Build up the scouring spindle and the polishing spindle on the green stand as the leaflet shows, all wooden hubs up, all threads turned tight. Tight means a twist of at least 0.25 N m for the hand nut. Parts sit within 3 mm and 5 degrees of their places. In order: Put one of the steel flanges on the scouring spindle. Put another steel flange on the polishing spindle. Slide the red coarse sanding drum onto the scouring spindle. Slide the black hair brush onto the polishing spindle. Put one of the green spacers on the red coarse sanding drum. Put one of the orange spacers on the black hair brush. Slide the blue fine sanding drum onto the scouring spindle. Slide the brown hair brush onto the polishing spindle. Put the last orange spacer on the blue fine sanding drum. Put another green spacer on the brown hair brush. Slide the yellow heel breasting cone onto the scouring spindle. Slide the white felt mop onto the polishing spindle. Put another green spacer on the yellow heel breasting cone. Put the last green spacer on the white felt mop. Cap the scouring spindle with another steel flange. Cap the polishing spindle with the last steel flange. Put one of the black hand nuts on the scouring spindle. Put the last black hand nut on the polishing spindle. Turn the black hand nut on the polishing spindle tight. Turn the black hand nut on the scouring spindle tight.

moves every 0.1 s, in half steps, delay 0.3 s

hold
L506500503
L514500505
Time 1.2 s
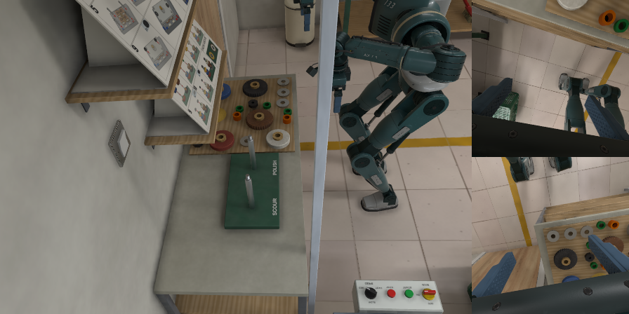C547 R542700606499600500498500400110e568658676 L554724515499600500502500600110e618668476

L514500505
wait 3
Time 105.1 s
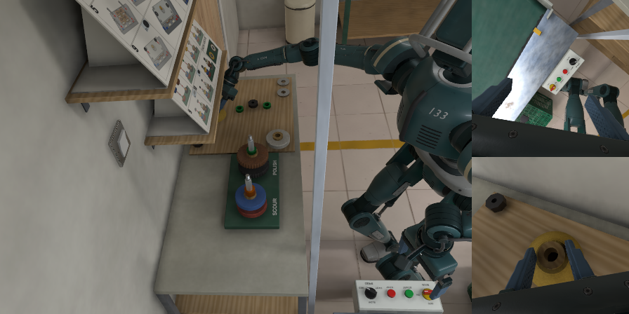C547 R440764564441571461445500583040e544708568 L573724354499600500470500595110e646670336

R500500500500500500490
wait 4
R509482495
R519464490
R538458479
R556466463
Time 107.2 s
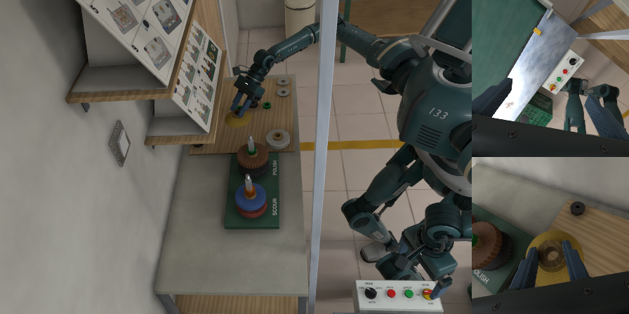C547 R468736525444571458440500580036e564695586 L573724354500600500470500595110e646670336

R502438412498494500500
R500438410500494500500
R500444406500492502500e450470451
R501452402500490502500e450474447
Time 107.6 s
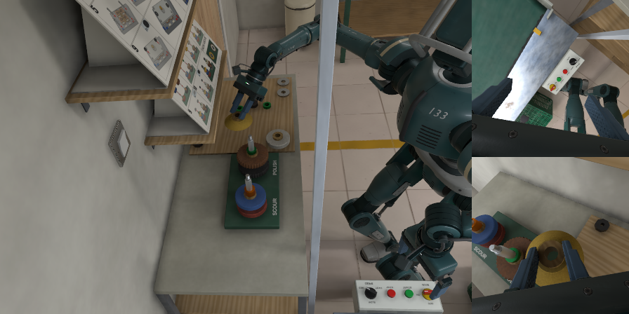C547 R470722505446571455436500577036e555692580 L573724354500600500470500595110e646670336

R503462400500486500500e449478439
R505480396500484500500
R506496392500484502500
R510510392500484500500
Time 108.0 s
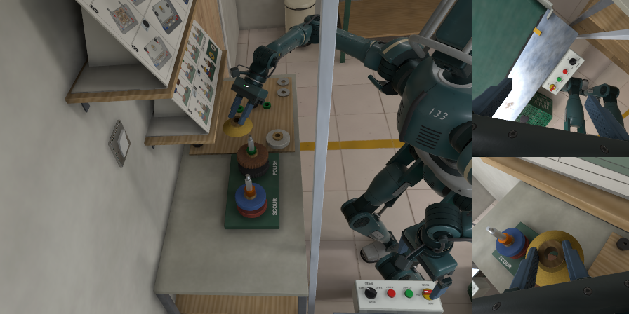C547 R470710485448571452432500573036e544687569 L573724354499600500470500595110e646670336

R515522395498486500500
R519528399498492502500
R520532415500496500500
R515530439500498500500
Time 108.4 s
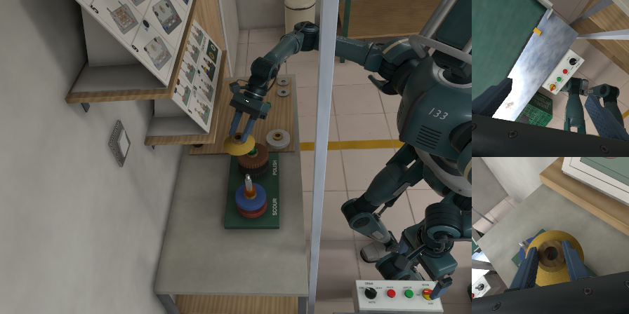C547 R472708461455571446423500564036e534685555 L573724354499600500470500595110e646670336

R511524467
R505510488
R500500498
R500498500
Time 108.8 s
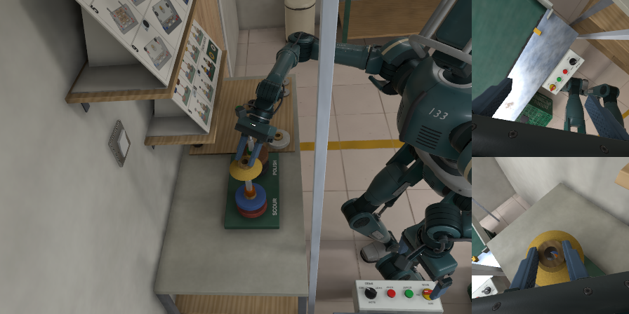C547 R476715443457571444420500561036e529686543 L573724354499600500470500595110e646670336

hold
R500508500e500496500
R500526496
R500536496
